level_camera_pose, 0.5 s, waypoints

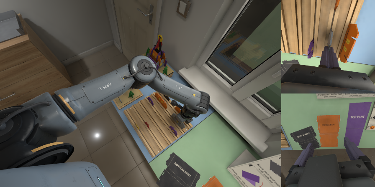R 415 583 -205, 0 100 0, 68 0 -74, 94. L 246 751 197, 0 100 1, 83 0 56, 3. Base. Head 47 63. Camera 837, 0 89 46, 100 0 0
R604646199500600500568500426094 L561688299500600501583500556003 B500500500 E500500

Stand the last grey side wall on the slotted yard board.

L554679305500600500575500567000
